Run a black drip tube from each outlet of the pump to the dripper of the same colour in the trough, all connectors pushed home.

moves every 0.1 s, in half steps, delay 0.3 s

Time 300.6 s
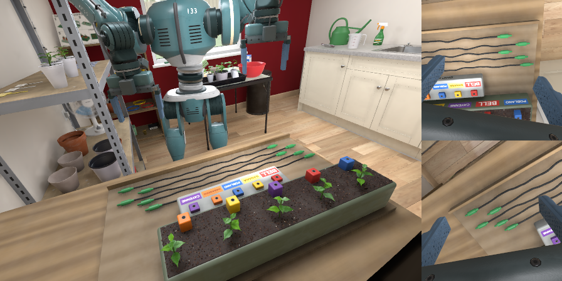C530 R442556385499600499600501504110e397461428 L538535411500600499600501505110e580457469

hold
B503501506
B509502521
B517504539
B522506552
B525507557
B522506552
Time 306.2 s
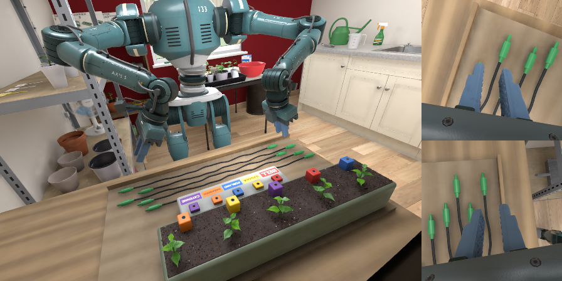C530 R439581367446583489458484590020e403506395 L556590406531592523546507411020e584513447

R508536495492502501500e526518501 L500524496502506484500
R504524498 L500524498501504494500
R502510500 L500516500500502498500
R500504502
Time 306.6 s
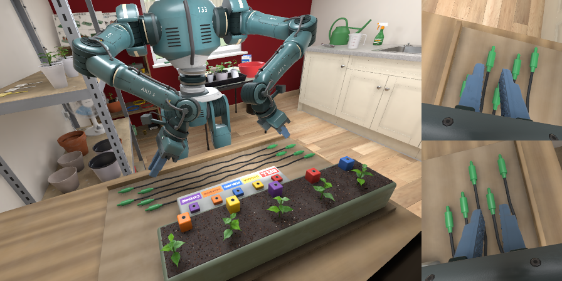C530 R447592363440577478465499594020e418514395 L557591404559577523536500407020e572515437

hold
hold
R490512497500500500496 L509514505
R479524492 L519528508
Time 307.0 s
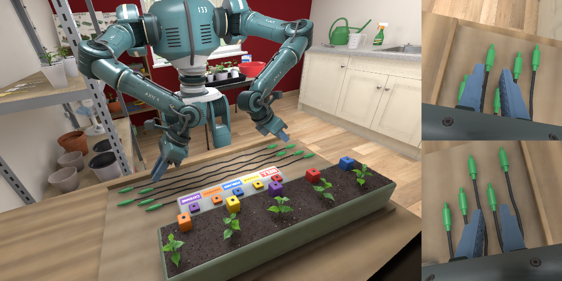C530 R447594363440577477465500594020e419515395 L557594403561576522535500406020e571516437

R475528492502500502500 L525538512
R479524494 L525536512500498502500
R483522494500500500500 L521530510
R485518495 L517522506
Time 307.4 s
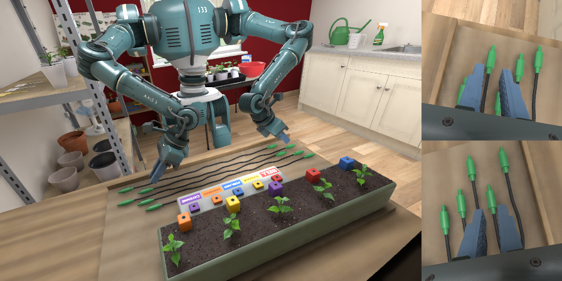C530 R445597362440577477465500594016e418516395 L559597404561576522535500406020e572517438

R487516495 L511516505
R487516495 L508512503
R490512497 L506508501
R492510499 L504506502
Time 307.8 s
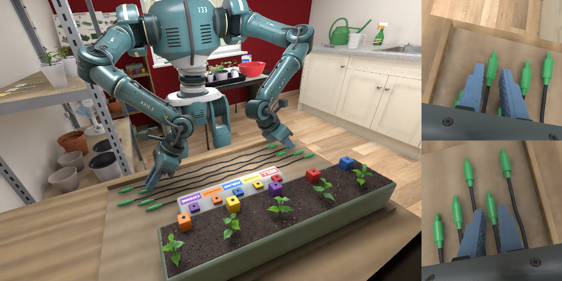C530 R441602361440576478465500594016e416519396 L563604406560577523536500407020e574520440

R496506498
hold
hold
R500500502500500500484 L500500500500500500480
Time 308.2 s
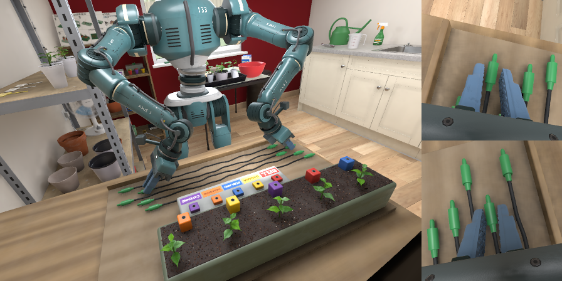C530 R439604360440577478465500594016e415520396 L565605407560577523536500407020e574521440

hold
hold
hold
hold
